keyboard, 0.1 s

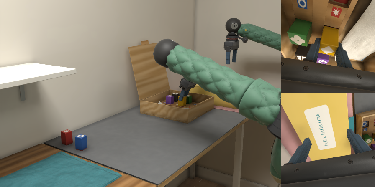R 534 301 1910, 0 100 0, -60 0 -80, 84. L 237 496 1811, -30 93 22, -60 0 -80, 35. Base. Camera 564, 0 25 97, 100 1 0

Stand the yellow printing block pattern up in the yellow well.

L> f3 x8
